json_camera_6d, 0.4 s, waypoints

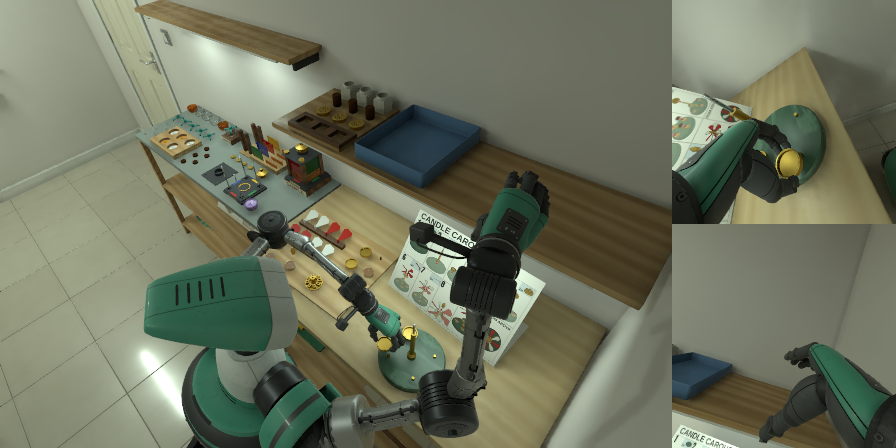R 267 -27 648, 23 -8 97, 51 -84 -19, 96, tips 15 -12 123, 21 106 124, 4 106 125, -13 107 122, -28 104 102. L 143 349 1146, 8 70 71, -87 -30 39, 39, tips 15 -19 124, 24 -73 125, 6 -73 125, -10 -43 56, -22 -42 51. Base. Camera 1133, -9 -71 -70
{"right": {"position": [0.267, -0.027, 0.648], "rotation": [-0.826, -0.542, 0.155, 0.513, -0.837, -0.194], "gripper": 0.096, "thumb": [0.015, -0.012, 0.123], "index": [0.021, 0.106, 0.124], "middle": [0.004, 0.106, 0.125], "ring": [-0.013, 0.107, 0.122], "little": [-0.028, 0.104, 0.102]}, "left": {"position": [0.143, 0.349, 1.146], "rotation": [-0.480, 0.650, -0.589, -0.874, -0.296, 0.386], "gripper": 0.039, "thumb": [0.015, -0.019, 0.124], "index": [0.024, -0.073, 0.125], "middle": [0.006, -0.073, 0.125], "ring": [-0.010, -0.043, 0.056], "little": [-0.022, -0.042, 0.051]}, "base": [0.000, 0.000, 0.000]}

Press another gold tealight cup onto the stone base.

{"right": {"position": [0.266, -0.028, 0.648], "rotation": [-0.826, -0.542, 0.154, 0.512, -0.837, -0.194], "gripper": 0.096, "thumb": [0.015, -0.012, 0.123], "index": [0.021, 0.106, 0.124], "middle": [0.004, 0.106, 0.125], "ring": [-0.013, 0.107, 0.122], "little": [-0.028, 0.104, 0.102]}, "left": {"position": [0.151, 0.367, 1.146], "rotation": [-0.478, 0.650, -0.591, -0.875, -0.289, 0.389], "gripper": 0.024, "thumb": [0.016, -0.036, 0.121], "index": [0.023, -0.064, 0.123], "middle": [0.006, -0.065, 0.123], "ring": [-0.010, -0.043, 0.056], "little": [-0.021, -0.042, 0.051]}, "base": [0.000, 0.000, 0.000]}
